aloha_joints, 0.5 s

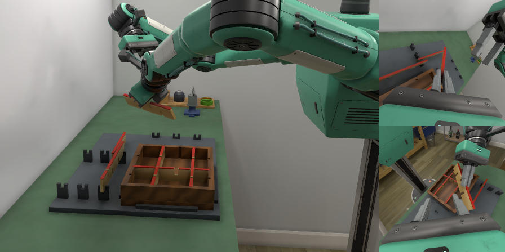R joints 75 32 -56 82 -58 106 -74, 578 -121 290, -50 54 -68, 73 69 1, 55. L joints 111 35 -120 111 -75 14 32, 593 -5 229, 27 -76 -59, -63 -61 49, 6. Torso joints 658. Base. Camera 476 1137 510, -1 -96 -29, -100 0 4
[1.937, 0.616, -2.095, 1.930, -1.308, 0.249, 0.559, 0.05, 1.303, 0.559, -0.973, 1.425, -1.016, 1.848, -1.292, 0.50, 0.658, 0.000, 0.000, 0.000]

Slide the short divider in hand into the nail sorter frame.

[1.884, 0.631, -2.037, 2.006, -1.914, 0.351, 1.147, 0.00, 1.302, 0.559, -0.973, 1.424, -1.017, 1.848, -1.292, 0.50, 0.657, 0.000, 0.000, 0.000]
